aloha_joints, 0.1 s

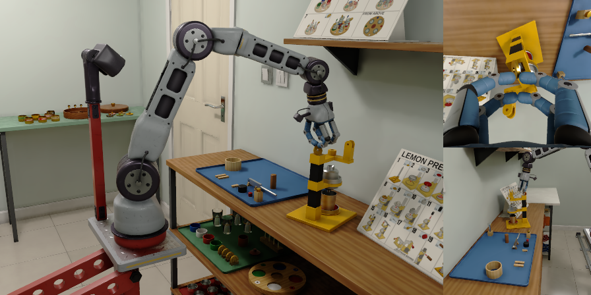R joints 18 18 91 4 58 -107, 871 -174 1089, 24 -2 -97, 6 100 0, 4, tips 19 -10 130, 18 11 130, -18 7 130, -18 -7 130. Torso joints 346. Base. Camera -102 -1180 1449, 49 83 -26, 86 -50 1
[0.323, 0.309, 1.595, 0.070, 1.005, -1.862, 0.04, 0.019, -0.010, 0.130, 0.018, 0.011, 0.130, -0.018, 0.007, 0.130, -0.018, -0.007, 0.130, 0.346, 0.000, 0.000, 0.000]

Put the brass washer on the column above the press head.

[0.324, 0.310, 1.586, 0.070, 1.014, -1.862, 0.00, 0.019, -0.004, 0.130, 0.018, 0.007, 0.130, -0.018, 0.005, 0.130, -0.018, -0.005, 0.130, 0.346, 0.000, 0.000, 0.000]
